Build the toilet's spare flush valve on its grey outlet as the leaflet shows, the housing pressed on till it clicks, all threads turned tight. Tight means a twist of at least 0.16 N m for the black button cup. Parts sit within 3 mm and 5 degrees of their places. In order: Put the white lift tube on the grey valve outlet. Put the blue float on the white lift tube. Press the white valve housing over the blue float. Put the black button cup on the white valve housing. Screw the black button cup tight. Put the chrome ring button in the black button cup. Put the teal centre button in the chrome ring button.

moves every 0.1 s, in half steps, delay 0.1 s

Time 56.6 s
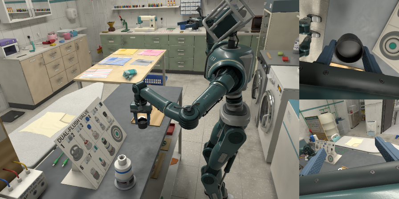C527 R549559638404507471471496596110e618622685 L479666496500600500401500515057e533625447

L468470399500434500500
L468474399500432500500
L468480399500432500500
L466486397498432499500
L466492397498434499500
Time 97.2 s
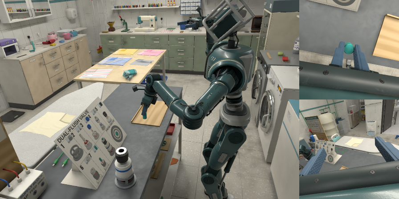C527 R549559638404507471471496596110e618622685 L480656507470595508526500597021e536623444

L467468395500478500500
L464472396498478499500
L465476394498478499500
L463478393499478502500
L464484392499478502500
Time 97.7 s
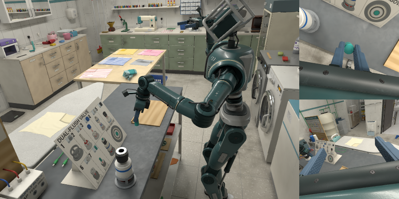C527 R549559638404507471471496596110e618622685 L471648479469595502506500600021e545615435

L466490392500478500500
L466492392498478499500
L464496392498478499500
L464500396500478500500
L468504403499480502500
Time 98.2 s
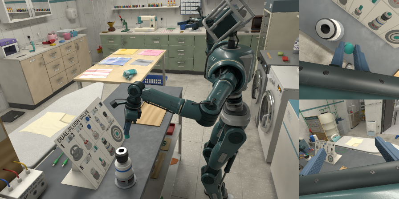C527 R549559638404507471471496596110e618622685 L461645450470595496485500599021e547613433

L477504423497486501500
L483504448497490501500
L489502475
hold
hold
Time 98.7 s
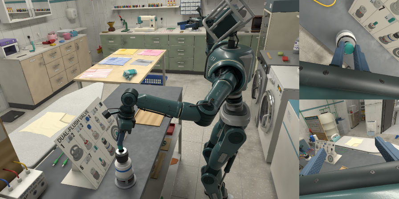C527 R549559638404507471471496596110e618622685 L456646435470595492476500597021e545613434

hold
L503512499
L504526499
L503536499
L500536500
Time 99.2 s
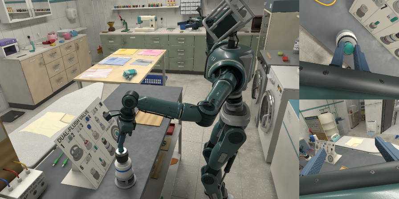C527 R549559638404507471471496596110e618622685 L457650435469595492475501597021e546613434

L500532500
L502524501
L500512500
L500504500
hold
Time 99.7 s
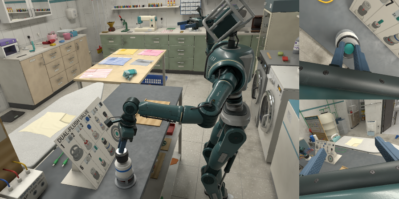C527 R549559638404507471471496596110e618622685 L457656435470595492476501597021e547614433

hold
L500500500500500500524
hold
hold
hold
hold
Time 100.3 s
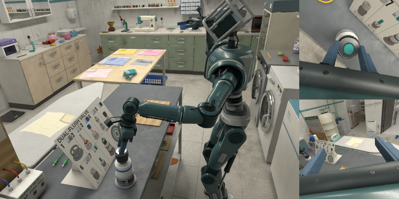C527 R549559638404507471471496596110e618622685 L457656435470595492476501597045e547614433

hold
L500490500
L502472501
L507452504500500500540
L516432509500500500540
L525422512500498500540
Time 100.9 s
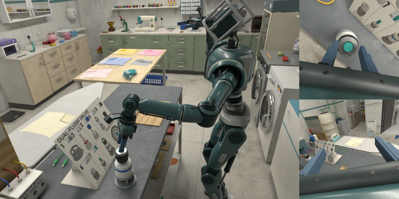C527 R549559638404507471471496596110e618622685 L457650435469595492476500597049e547613433

L531422514500498500540
L527434513501500498540
L520452511501502498533
L511472506
L504490501500500500500
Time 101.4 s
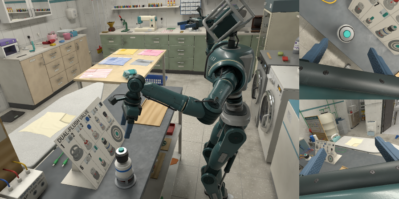C527 R549559638404507471471496596110e618622685 L464632438470595492475501597094e548609432

hold
hold
L500500500
hold
hold
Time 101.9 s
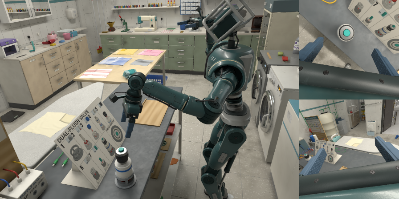C527 R549559638404507471471496596110e618622685 L464631439470595492475501597109e548609432

hold
hold
hold
hold
hold
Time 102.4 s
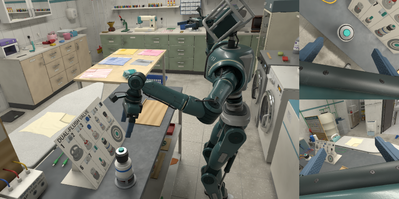C527 R549559638404507471471496596110e618622685 L464631439470595492475501597109e548609432

done
